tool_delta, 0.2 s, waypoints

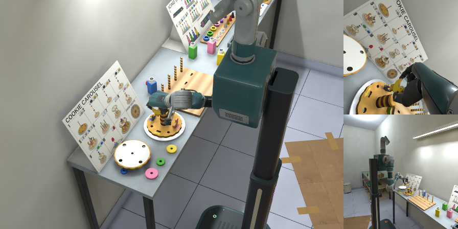R -97 1365 1354, -7 91 40, -91 -22 36, 25, tips 15 19 124, 15 74 125, 6 45 62, -10 43 56, -22 41 51. Base. Camera 1530, -2 72 70, 100 2 0

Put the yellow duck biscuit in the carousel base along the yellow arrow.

R516489544502499505485t501521496i502480495m500500500r500500500l501499501 B500500500
